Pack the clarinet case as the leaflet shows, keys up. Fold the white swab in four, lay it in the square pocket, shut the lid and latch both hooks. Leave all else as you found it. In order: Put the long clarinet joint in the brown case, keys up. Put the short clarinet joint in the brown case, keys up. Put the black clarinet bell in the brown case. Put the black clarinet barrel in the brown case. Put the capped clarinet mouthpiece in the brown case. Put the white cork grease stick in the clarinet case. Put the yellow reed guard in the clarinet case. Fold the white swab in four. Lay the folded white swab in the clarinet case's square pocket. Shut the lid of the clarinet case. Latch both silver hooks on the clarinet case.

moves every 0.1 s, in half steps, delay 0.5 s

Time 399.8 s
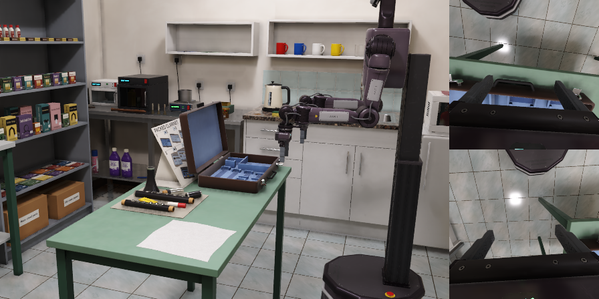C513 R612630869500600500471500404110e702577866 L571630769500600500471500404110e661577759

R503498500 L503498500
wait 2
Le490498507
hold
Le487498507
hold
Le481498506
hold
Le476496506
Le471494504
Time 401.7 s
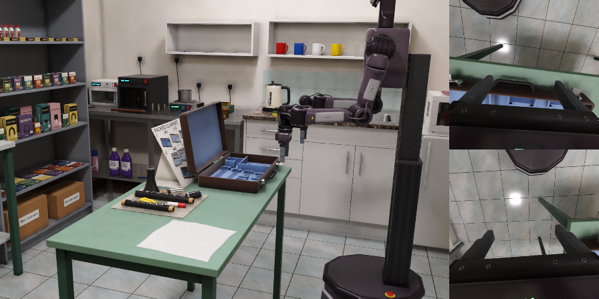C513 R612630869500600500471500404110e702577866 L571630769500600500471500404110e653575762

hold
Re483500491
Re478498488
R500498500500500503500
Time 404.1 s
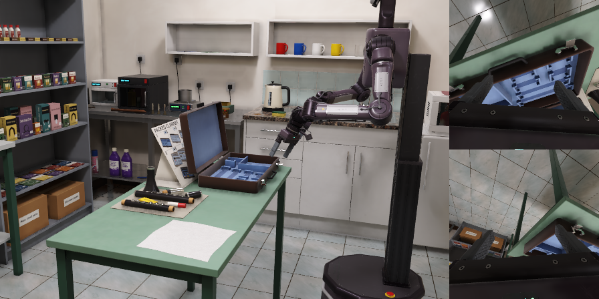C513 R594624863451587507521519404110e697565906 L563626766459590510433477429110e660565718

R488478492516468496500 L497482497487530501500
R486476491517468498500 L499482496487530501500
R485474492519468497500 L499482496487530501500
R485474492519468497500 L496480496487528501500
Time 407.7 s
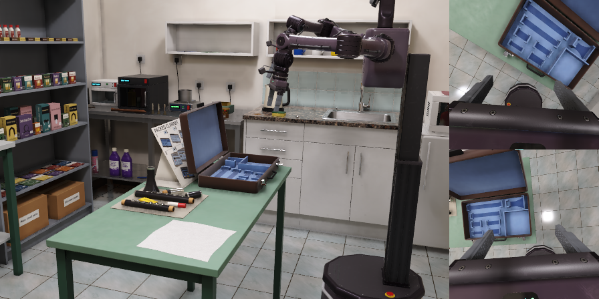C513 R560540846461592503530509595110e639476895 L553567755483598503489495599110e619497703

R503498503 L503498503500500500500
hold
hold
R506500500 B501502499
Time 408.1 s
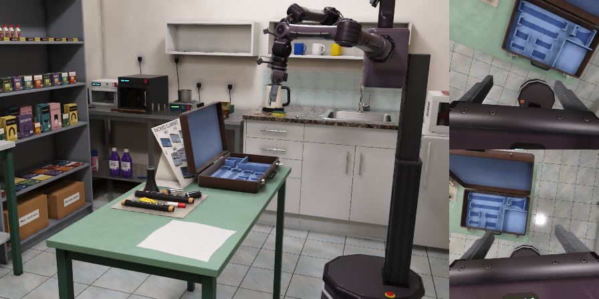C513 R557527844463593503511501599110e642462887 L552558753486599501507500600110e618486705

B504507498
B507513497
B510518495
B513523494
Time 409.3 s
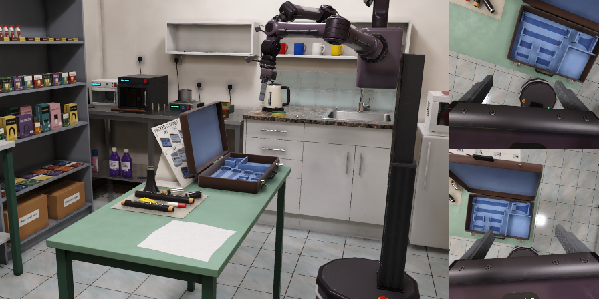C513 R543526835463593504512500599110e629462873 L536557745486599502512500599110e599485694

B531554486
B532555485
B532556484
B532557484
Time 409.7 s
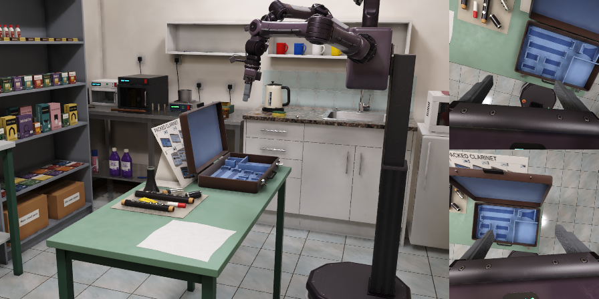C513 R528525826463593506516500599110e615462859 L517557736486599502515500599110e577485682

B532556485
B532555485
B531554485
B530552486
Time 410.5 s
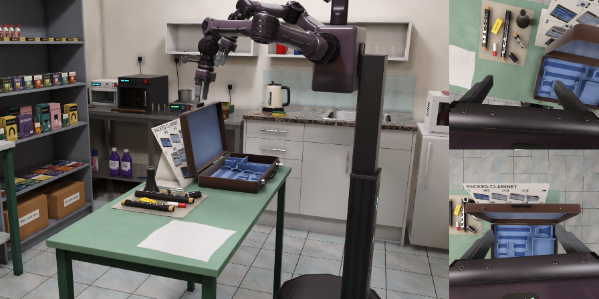C513 R490526806464593509525500597110e582461834 L472557717486599503524500597110e530485660

B521537490
B518533491
B515527493
B513522494
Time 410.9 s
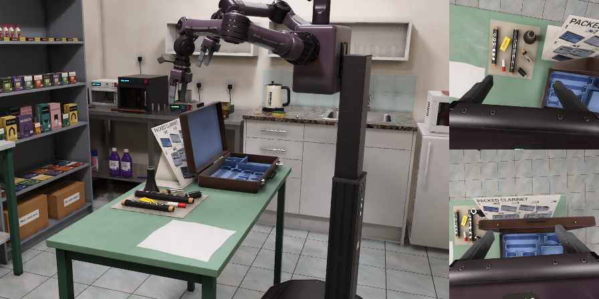C513 R469526796464593511529500596110e561461819 L446557709486599504529500596110e499485648

B510518495
B507513496
B504507498
hold
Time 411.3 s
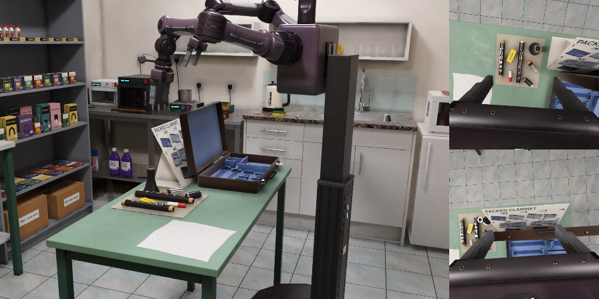C513 R456526791465593512532500595110e549461811 L430557704486599505531500595110e483485642

hold
hold
R506504500 L503504500
R501516499e492520491 L501516499e495516507
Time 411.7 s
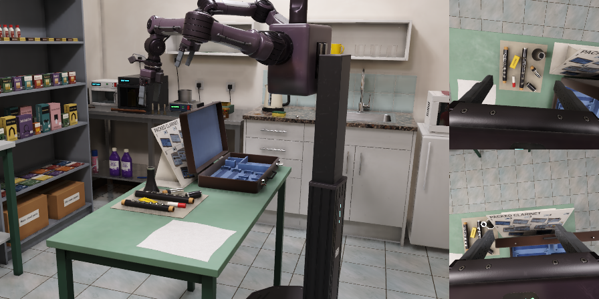C513 R450526789465593512533500594110e545461809 L424557702486599505533500595110e477485640

R499530499e493536493 L501530499e495532507
R500540500e493544495 L501540499e495540507
R504548502e494546500 L503548500e495540507
R507546502e496546498 L504544502e497540506
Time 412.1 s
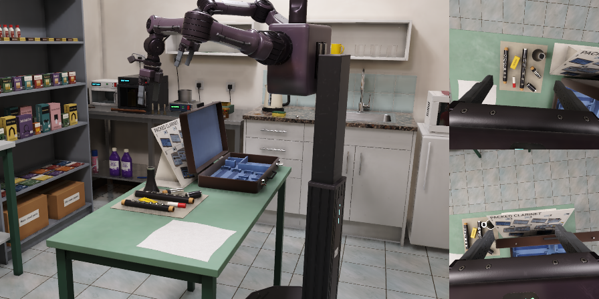C513 R451525789465593512533500594110e544461809 L424557702486599505533500594110e476485640

R507542502e494546497 L506538503e497542506
R507538502e493544495 L506536503e495540507
R506536500e495542494 L504536499e497538506
R503536500e495542494 L503536500e497538506
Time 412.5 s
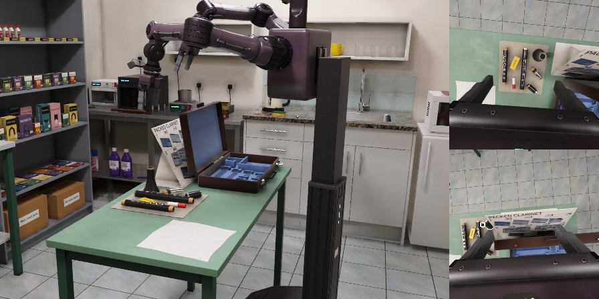C513 R450532789465593512533500594110e544467808 L423563702487599505533500595110e476491640

R503536500e495542494 L503536500e495538507
R503536500e495542494 L503536500e495538507
R504538502e495542494 L504536502e497538506
R504538502e496544496 L504536502e497538506
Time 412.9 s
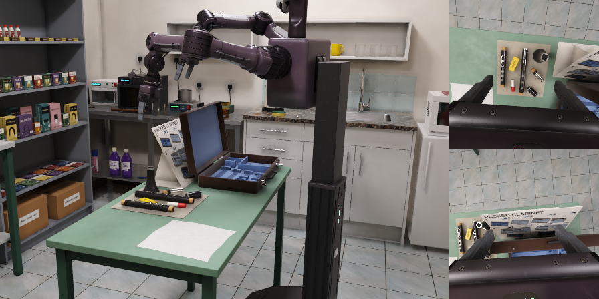C513 R450542789465593512533500594110e544477809 L423573702486599505533500595110e476500640

R506538500e496544496 L504538502e497540506
R506536500e495544494 L503536500e497540506
R504530502e496540493 L503530500e497538506
R503518500e495528491 L503516500e497526506
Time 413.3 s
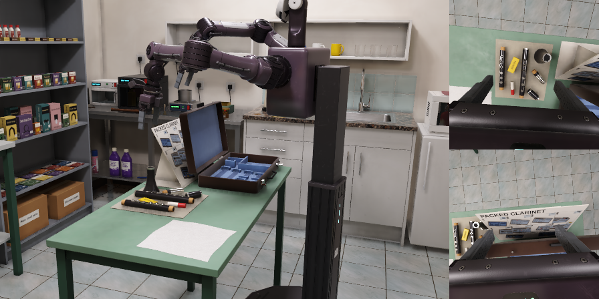C513 R450550789465593512533500594110e544485809 L423582702486599505533500595110e476509640

hold
L506498500
hold
hold
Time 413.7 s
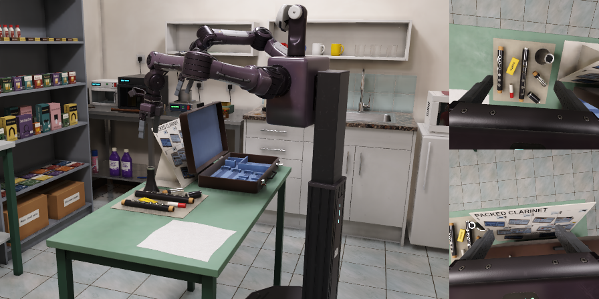C513 R450560789465593512533500594110e544496808 L423592702486599505533500595110e476520640

hold
R527502505499510499500e508494503 L518490499499500493460e499478514
R555504509497522497500e522482509 L536486497495500486460e503458519
R574504513496530496500e532474511 L541506495494500484460e499462520
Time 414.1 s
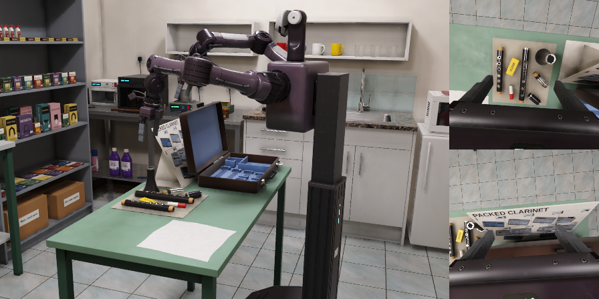C513 R450561789465593512533500594110e544497808 L423593702486599505533500594110e476521640

R581504515495534494500e535470509 L538538495495500486460e494486517
R581508515496536493500e535468506 L524566497498500491460
R581512515496536493500e537470504 L511584498499500496473
R579514518495536494500e541472506 L504586499
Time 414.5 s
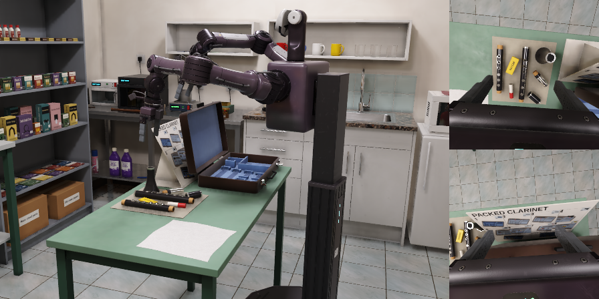C513 R452562789466593513536500593110e545497809 L425593702489599504533500594110e476519640

R580514525495536494500e545474508 L504576499499500499500e484534512
R581518535492536494500e543482515 L506556500e487528512
R579522542492536494500e540498529 L507538502e491516508
R576526547493536495500 L504518502
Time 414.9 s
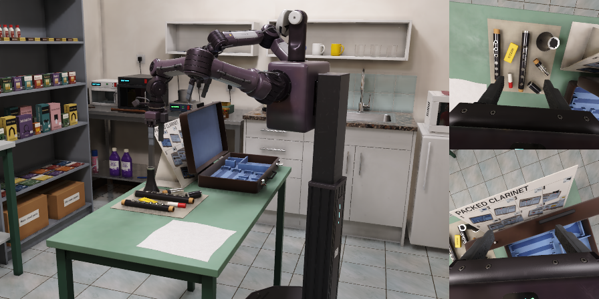C513 R469563792473595518558501581110e554490812 L432600701498600501533500594063e476516642

R571530554494536497500
R567536564493534498500
R565542571493534498500
R563544575493534498500e548532546
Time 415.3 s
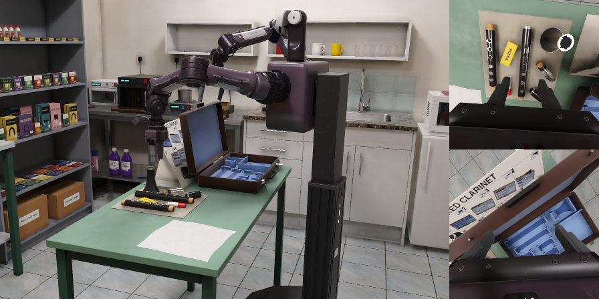C513 R485567797482596520578502562110e565484814 L432617700500600500533500594050e473522644

R562542576492534500500e551532540
R560542578492536500500e552536539
R562544579492534500500
R560544578493534498500
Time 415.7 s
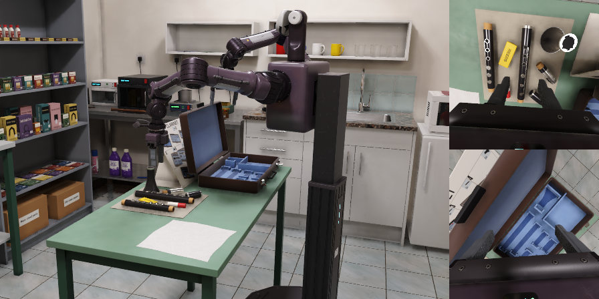C513 R501574809489598518592503539110e575488825 L432619701500600500533500594050e473523645

R560542578493534498500
R560542575494534500500
R560544575493534501500
R560544575492534500500
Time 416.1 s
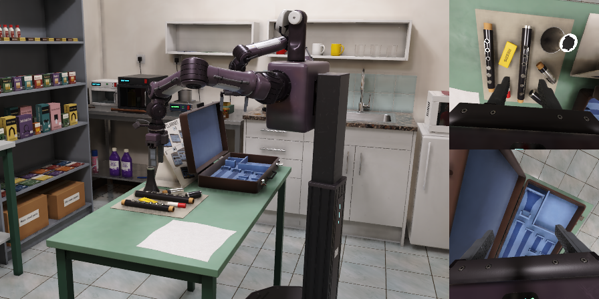C513 R514584825494599514599504513110e588496835 L432619701500600500533500594050e473523644

R559542576493534498500
R555540572494534500500
R551536564494530500500e527542508 L501500499
R543530553496524498500e517534506
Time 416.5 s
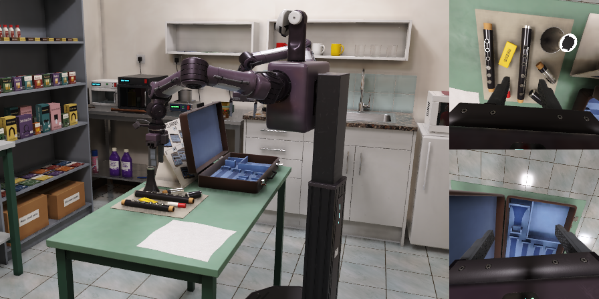C513 R527593842498600509599503486110e600506841 L432619701500600500533500594050e473523644

R532522538497518500500e508522503
R518510519500510500500e504512502
hold
hold
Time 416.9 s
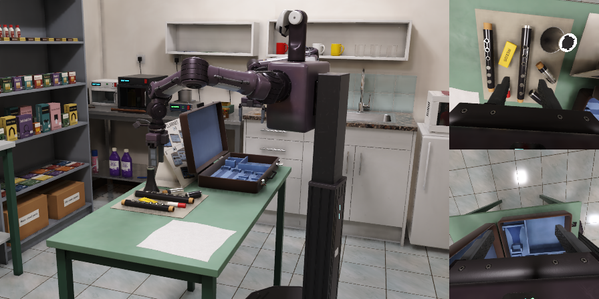C513 R539603859499600503592502461110e611517844 L432619701500600500533500594050e473523644

hold
hold
hold
L503498497
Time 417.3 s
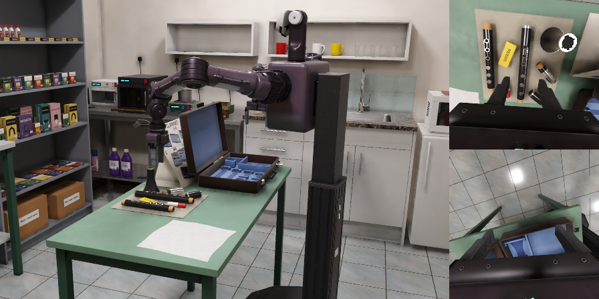C513 R547609868500600500586500448110e615523845 L432619701500600500533500594050e473523645

R500496497
hold
hold
hold
L512536495
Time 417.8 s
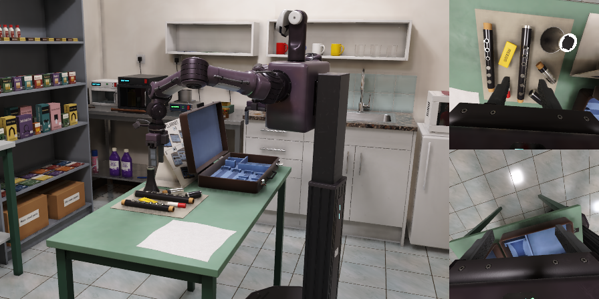C513 R547608868500600500586500448110e615523845 L432619701500600500533500594050e473523645

L519574491e491540502
L520588490e492554500
L519586491e493550501
L519584491
L516578494
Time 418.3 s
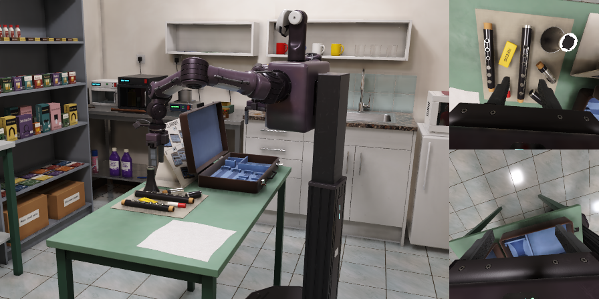C513 R546608868500600500586500448110e615523845 L432619701500600500533500594050e473523644

L510568496
L504556499501500501469
L501542499
L501528499
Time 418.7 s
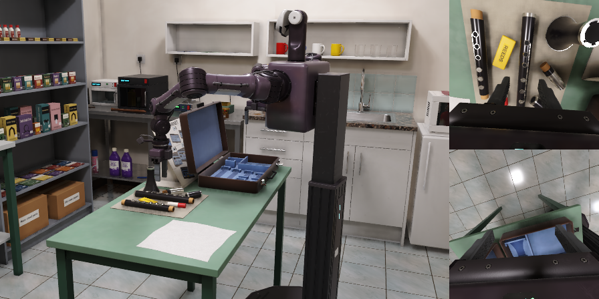C513 R546608868500600500586500448110e615523845 L436637699500600499533500594050e472533644

L501514499
hold
hold
hold
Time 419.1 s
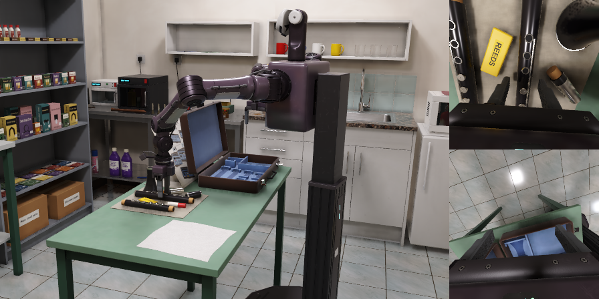C513 R546608868500600500586500448110e615523845 L438654698500600500533500595050e470540647

hold
hold
hold
hold
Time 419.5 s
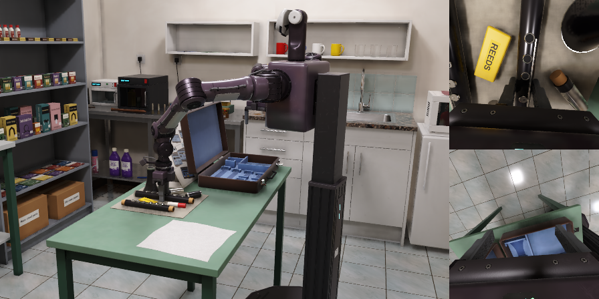C513 R546608868500600500586500448110e615523845 L438657698500600500533500594028e470541648

L501496499
hold
L500496500
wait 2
L506468500
L511438503500496500500
L533424516500488500500
L557426527500478500500
L572434537500472500500
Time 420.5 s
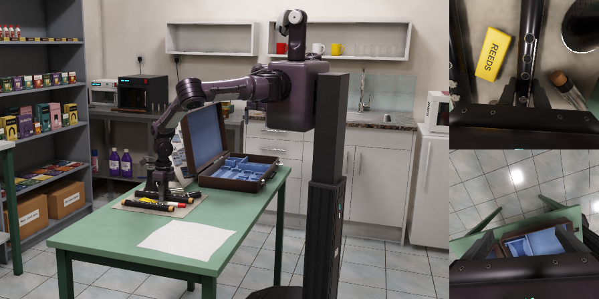C513 R546608868500600500586500448110e615523845 L438657698500600500533500595028e470541648

L579446544499470499500
L580464549499466499500
L578478553501464499500
L576490553501464499500e481500542
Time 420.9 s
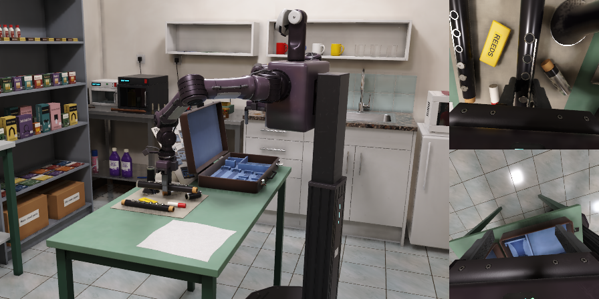C513 R546608868500600500586500448110e615523845 L443644701499600500526500596028e471537644

R503498497 L570496555500464500500e476500557
L564498558500464500500e476506565
L558496561501464499500e479508568
L554498559501464499500e481506571
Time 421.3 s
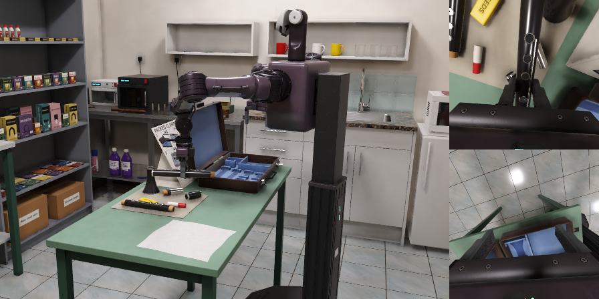C513 R546608868500600500586500448110e615523845 L460634711499600500502500600028e472535644

L550498560500464500500
L544498563500464500500
L540498564501464499500
Re493496501 L535498565501464499500e498494581
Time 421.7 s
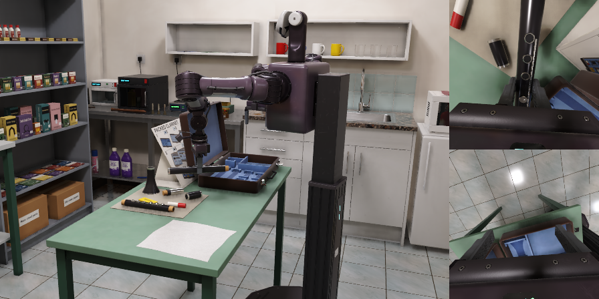C513 R546608868500600500586500448110e615524845 L475634724499600500474500597028e467536654

L531496566500464500500e502486585
L524496568500464500500e507498578
L521498570500464500500e509506575
L517500571501464501500e516496577
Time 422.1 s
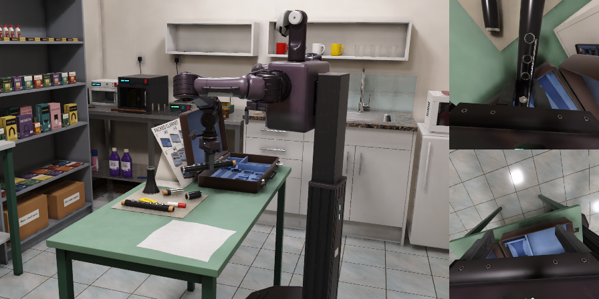C513 R546608868500600500586500448110e615523845 L486634740500600500446500584028e464539675

L514504571503464500500e521494576
Re493494501 L508514574501466499500
L502526574500466500500
L500542562500470500500e529534561
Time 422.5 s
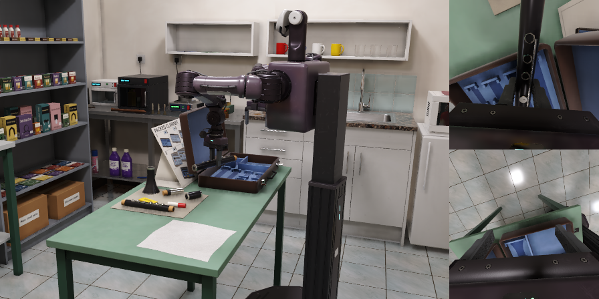C513 R547608868500600500586500448110e615523845 L491634753500600499427501568028e464537688

L498546551501476501500e529530552
L498544524501488501500e519530529
L500534503e509522513
L500516494
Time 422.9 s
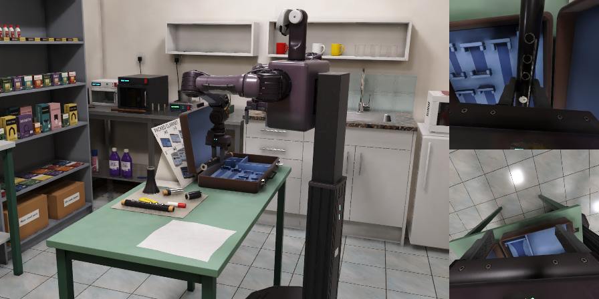C513 R547609868500600500586500448110e615523845 L494638772500600499410501543028e470541708

hold
hold
L500498497
hold
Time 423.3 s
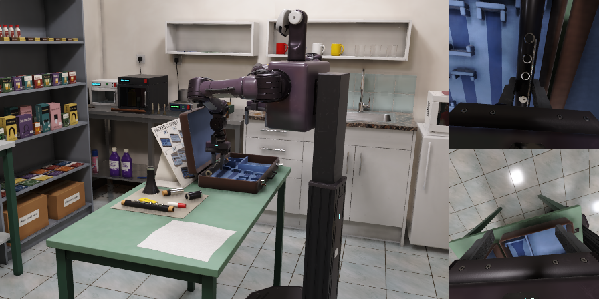C513 R547608868500600500586500448110e615523845 L494648779500600500406500533028e474546715

L501502499
L503508497
L502518496
L500526497500500500510
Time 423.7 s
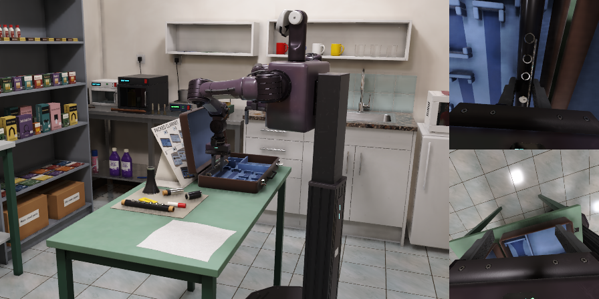C513 R546608868500600500586500448110e615523845 L494648779500600500406500533028e475547715

L501522499500500500507
L501514499
hold
hold
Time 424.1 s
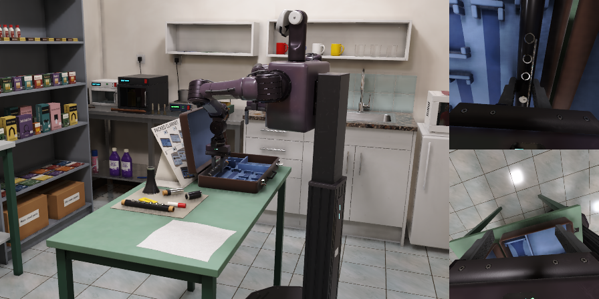C513 R546608868500600500586500448110e615523845 L494650779500600500406500533028e475548716

hold
hold
hold
hold
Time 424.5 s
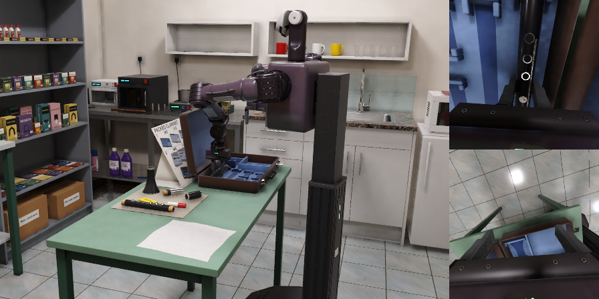C513 R546608868500600500586500448110e615523845 L494655780500600500406500533034e476551717

hold
hold
hold
L502500496
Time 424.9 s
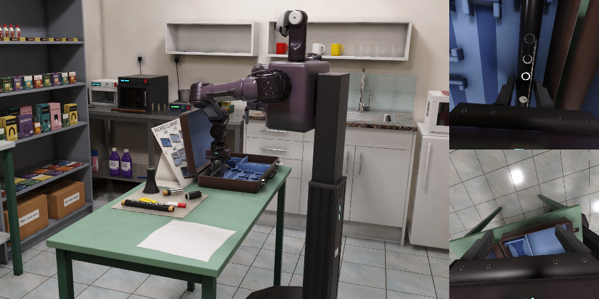C513 R546608868500600500586500448110e615523845 L494655780500600500406500533035e476551717

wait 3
L500468494
L499438490500498500513
L494420473500492500500
L488416451500486500500e471454451
L480420434500480500500e469440439
L476430424500476500500e476424435
L475444414500472500500e481430426
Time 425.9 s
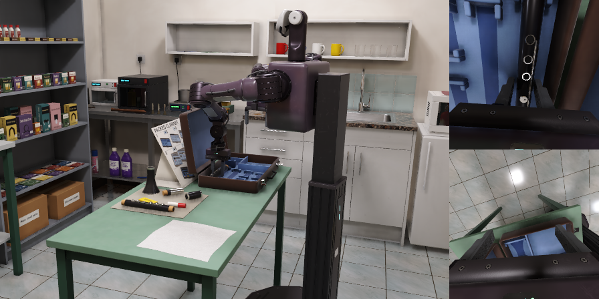C513 R546608868500600500586500448110e615523845 L494652779500600500406500533035e475549716

L473454408499470499500e483456413
L469470404499468499500e484482400
L465486399500466500500e493494401
L463496398500466500500
